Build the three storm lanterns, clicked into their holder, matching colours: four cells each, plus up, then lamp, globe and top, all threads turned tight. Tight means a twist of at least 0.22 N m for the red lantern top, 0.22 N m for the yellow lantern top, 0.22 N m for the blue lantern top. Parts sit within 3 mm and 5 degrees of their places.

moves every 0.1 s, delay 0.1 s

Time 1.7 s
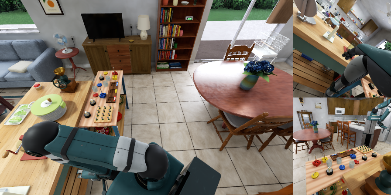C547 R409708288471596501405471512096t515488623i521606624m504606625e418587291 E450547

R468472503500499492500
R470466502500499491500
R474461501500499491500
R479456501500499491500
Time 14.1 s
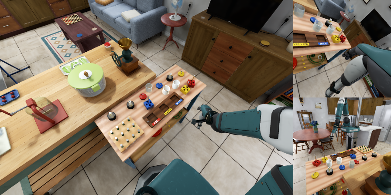C556 R568665325500600500526500597096t515488623i521606624m504606625e553535254 E550557

R500511500e500511500
R500516500e500516500
R500515500e500516499
R500510499e500510499
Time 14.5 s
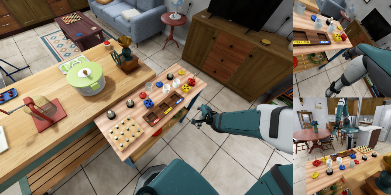C556 R568665325500600500526500597096t515488623i521606624m504606625e553535254 E550557

hold
R500500500
hold
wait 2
Ri499500500m500493500
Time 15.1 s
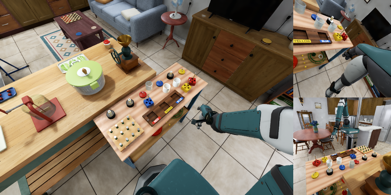C556 R568665325500600500526500597096t515488623i521606624m504606625e553535254 E550557

Ri497500500m500467494
Ri495500500m501445473
Ri495500500m502450457
Rm502473461
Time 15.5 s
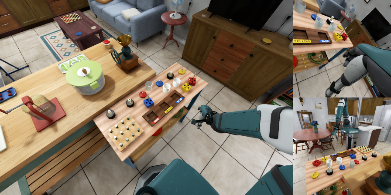C556 R568665325500600500526500597079t515488623i517605624m505559609e553535254 E550557

hold
Rm500497492
Rm500500495
Rm500500496
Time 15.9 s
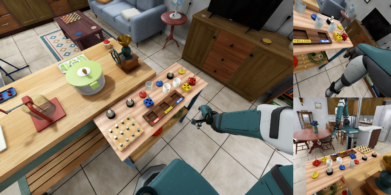C556 R568665325500600500526500597072t515488623i515605624m506543578e553535254 E550557

hold
hold
R500500507t500505502i500490502
R501499515500500501500t500512502i500483502
R501499529501501502500t500511501i500484501
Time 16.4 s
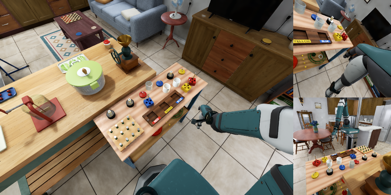C556 R568665326500600500526500597069t515489623i515603624m506543574e553536255 E550557

R502498542501502503500t500512500i500489500
R502498551501502503500t500509500i500489500
R502498556501502503500t500511500i500489500
R502498557502502503500t500511500i500489500
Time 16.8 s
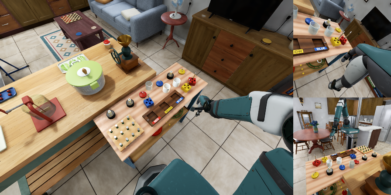C556 R569664343496600501528500596045t515504625i515584626m506543574e554540263 E550557

R503497557502503503500t500510500i500488500
R503497557502503503500t500509500i500494500
R502497558502503503500t500509500i500494500
R502498557502503503500t500510500i500496500
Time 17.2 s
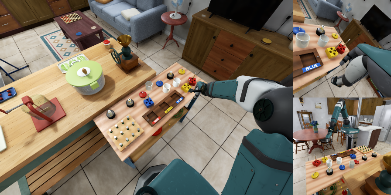C556 R569663368492600503532500595026t515516625i515570626m506543574e555550276 E550557

R502498556502503503500t500504499i500492498
R502499551503503503500t502522493i504475491m500500498
R502501545503503503500t500507498i501493498m500500499
R502502532502502502500t501519495i502486495m500500498
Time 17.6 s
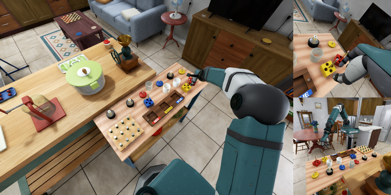C556 R570662392487599505536500593008t516528623i517558623m506543574e556563288 E550557

R501504519t499492503i497515504m500500501
R501502509i498514504
Ri498513504
hold
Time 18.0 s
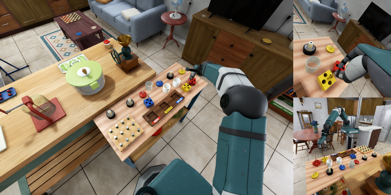C556 R570664402485599506538500593006t516532623i516562624m506543574e557571293 E550557

R500500499
Rt500504500i500496500
R501503499t500506499i500496499m500500499
R501507499500501500500t500504500i500496500m500500501
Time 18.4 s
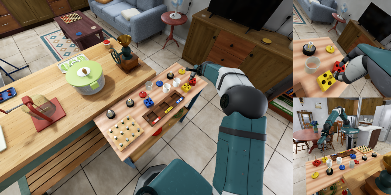C556 R570664402485599507538499593009t515529624i516564626m506543574e557571293 E550557

R501511500i500497499m500500499
R501513500i500499501m500500501
R500512500t500502499i500497499m500500499
R500509499t500503500i500497500m500500501
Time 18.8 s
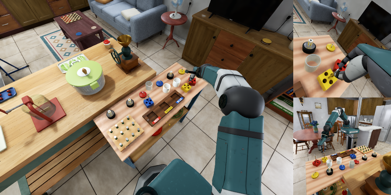C556 R571669402485599507538499592004t515533624i516561625m506543574e557574295 E550557

Rt500503500i501495500
R500501500i500497501
Rt499503500i500496500
Rt499503501i500494500
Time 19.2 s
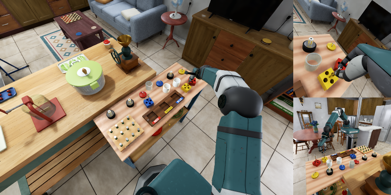C556 R571670402485599507538499592000t516535624i516557626m506543574e557575295 E550557

Rt500503500i501494499
Rt501500500i500497499
Rt501503499i501495498m500500498
Ri500498499m500500497
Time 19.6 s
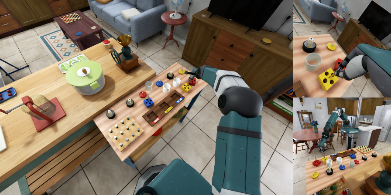C556 R571670402485599507538499592000t515535625i517551626m506543574e557575295 E550557

R502498498501502501500t500505498m500500497
R503496497501504503500i500500499m500500497
R504496496503509506500
R504498496506514510500i500500499m500500497
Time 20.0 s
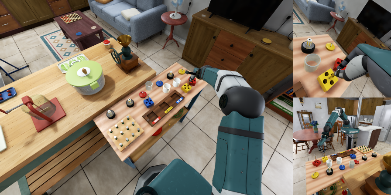C556 R571669401482598509543499591000t515534624i517551625m506543571e558574294 E550557

R504499496508517512500
R504500496509517513500
R503500496509515511500
R502500497507511509500
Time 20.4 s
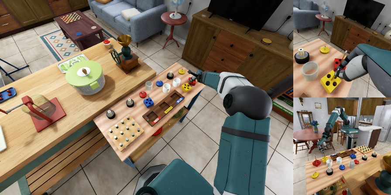C556 R572669400469591527563499577000t515534624i517551625m506543568e558571293 E550557

R501500498504506505500
hold
hold
hold
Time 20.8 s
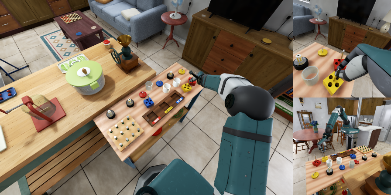C556 R572669400466588534569499572000t515534624i517551625m506543568e559569292 E550557

R500502500501501501500t502513496i501496498
R499504500t503521493i502488494m500501499
R497503501t504527489i504481490m500501498
R495502502t503519493i503484493m500500498
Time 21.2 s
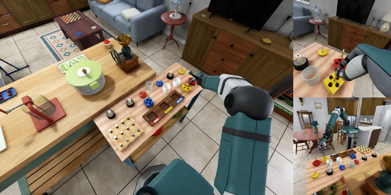C556 R572670400466587535570499572000t515537624i516552626m506544568e559570292 E550557

R497502501t501505498i501493498m500499500
R499502500500500500500t500496500i500499500m500499502
Rt500494500i500501500
R500502500t500494500i500504500m500500501
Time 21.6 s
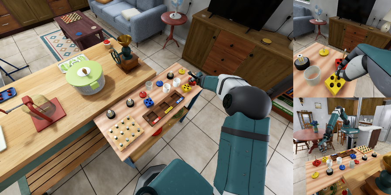C556 R571671401465587535570499572000t515535624i516553626m506543568e558571293 E550557

R500502500t500482500i498520499m500500503
R500501500501501501500t501473501i499535497m500500504
R500502499504503503500t500471501i499534499m500500504
R501505498506506505500t500483500i500519500
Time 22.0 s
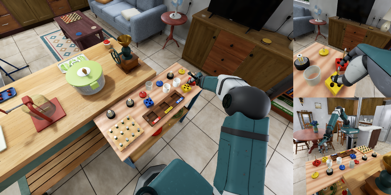C556 R571672401464586538571499570040t515509625i515585625m506543572e558571293 E550557

R501507497509508507500t500494499m500500502
R501508497511508508500
R501509498509507507500t500501500i500499500
R500510499506505505500
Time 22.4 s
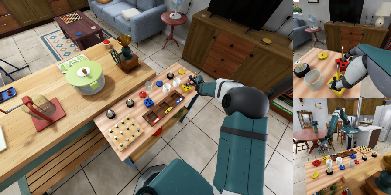C556 R571674400461576551578498562049t515503624i515591625m506543574e559572294 E550557

R500509500504502503500
R500509499502501501500
R500509499
R500509500
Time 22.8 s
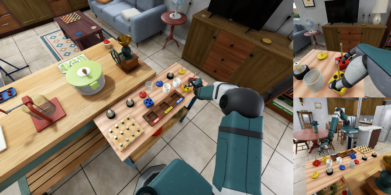C556 R571678400460572556580498560048t515504625i515590625m506543574e559576295 E550557

R500510500
R501510500
R501509500
R500509500
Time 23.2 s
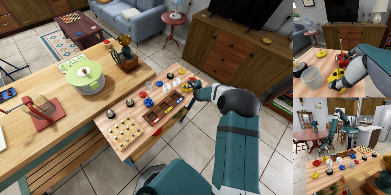C556 R571682400460572556580498560048t515504625i515590625m506543574e559579297 E550557

R500510500
R500509500
R501511499
R500513499
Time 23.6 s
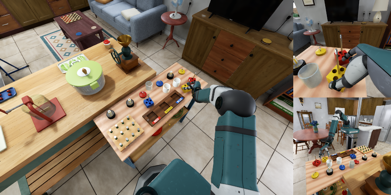C556 R571687400460572556580498560048t515504625i515590625m506543574e560582298 E550557

R500513500
R500512500
R501507500
hold
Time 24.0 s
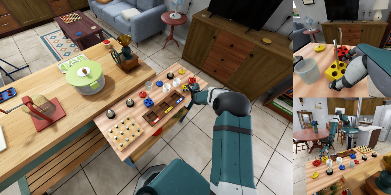C556 R571692400460572556580498560048t515504625i515590625m506543574e560587300 E550557

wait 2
R499500499
R498500499t500504500i500494500
hold
R499500500i500494500
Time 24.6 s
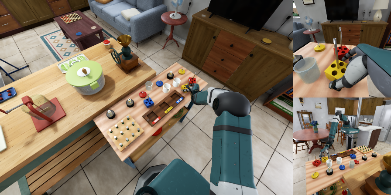C556 R571692400460572556580498560047t515504625i515589625m506543574e560587300 E550557

Rt500503500i500494500
Rt500503500i500495500
Rt500503500i500495500
Rt500503500i500501500
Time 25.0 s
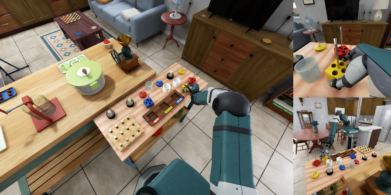C556 R571692400460572556580498560039t515508625i515581625m506543574e560587300 E550557

Rt500499500i500499500
Rt501516499i501483498m500500499
Rt503534493i504465491m500500497
R500499500t504546486i506456483
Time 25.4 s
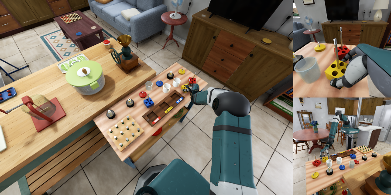C556 R571692400460572556580498560036t515510625i515579625m506543574e560587300 E550557

R500494500m500500497
R499487498500500500500t504547484i506455481m500500497
R492482492500499500500i506454481m500500497
R482481485500498500500m500500497
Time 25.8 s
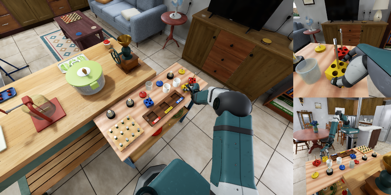C556 R570689399460572556580498560032t514513624i515578625m506543569e559582298 E550557

R471482475500496500500
R463485468500495500500t506545485m500500497
R458488464500494500500
R455490462500493500500
